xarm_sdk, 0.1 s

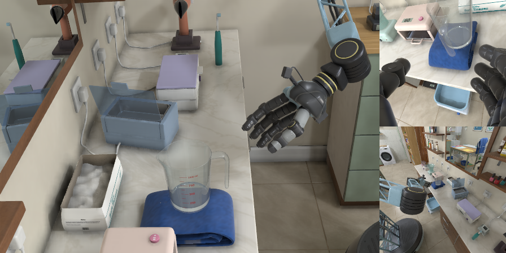R 624 182 206, 75 42 -51, 26 -90 -35, 102, tips 0 -64 176, 30 62 178, 0 62 178, -30 62 178. Camera 721 1110 872, 8 -83 -56, -100 -5 -6
arm.set_servo_cartesian([624.1, 182.1, 205.5, -145.0, -51.9, -12.8])
arm.set_gripper_position(571)
arm.move_thumb(0.0, -63.9, 176.0)
arm.move_index(30.3, 62.1, 178.5)
arm.move_middle(0.0, 61.6, 177.9)
arm.move_ring(-30.3, 61.5, 178.3)

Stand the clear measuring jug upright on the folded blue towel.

arm.set_servo_cartesian([615.3, 176.8, 212.4, -145.0, -51.9, -12.8])
arm.set_gripper_position(575)
arm.move_thumb(0.0, -64.4, 176.0)
arm.move_index(30.3, 62.5, 178.5)
arm.move_middle(0.0, 62.1, 177.9)
arm.move_ring(-30.3, 61.9, 178.3)
